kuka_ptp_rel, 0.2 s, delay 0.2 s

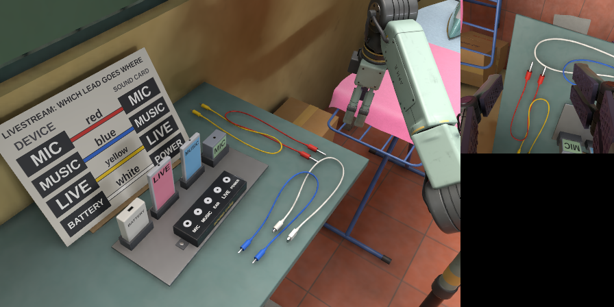R joints -108 109 45 118 47 109 123, 460 182 216, 9 -7 -99, -48 87 -10, 77. Torso joints 575. Base. Camera 61 892 810, 55 -45 -71, -63 -78 1

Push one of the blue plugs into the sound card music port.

PTP_REL {A1 -3.82, A2 0.87, A3 4.56, A4 -3.03, A5 2.54, A6 -2.30, A7 -1.79}
GRIP(32.5)
